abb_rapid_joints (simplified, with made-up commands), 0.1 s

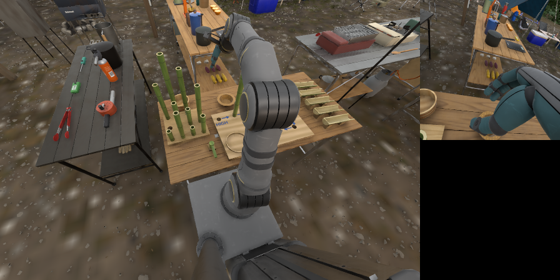R joints 11 14 -2 81 15 44 14, 592 -56 377, 17 35 -92, 90 -43 0, 39, tips 13 13 104, 18 65 105, 4 66 105. Torso joints 494. Base. Head -17 59. Camera 5 139 731, 50 -15 -86, -29 -96 0
MoveAbsJ [10.5,14.4,-2.2,81.1,15.0,43.8,13.7], v10, fine, tool0;
g_MoveTo 39.4;
Set_thumb [12.8,13.3,104.4];
Set_index [18.2,65.1,105.2];
Set_middle [3.6,65.5,105.4];
Set_torso [494.2];
Set_base [0.0,0.0,0.0];
Set_head [-17.1,58.8];

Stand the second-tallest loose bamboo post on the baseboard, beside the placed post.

MoveAbsJ [1.0,18.2,-2.4,75.0,6.0,44.3,27.6], v400, fine, tool0;
g_MoveTo 39.9;
Set_thumb [13.0,13.2,104.4];
Set_index [18.2,65.0,105.2];
Set_middle [3.7,65.2,105.0];
Set_base [0.0,0.1,0.0];
Set_head [-17.0,58.8];
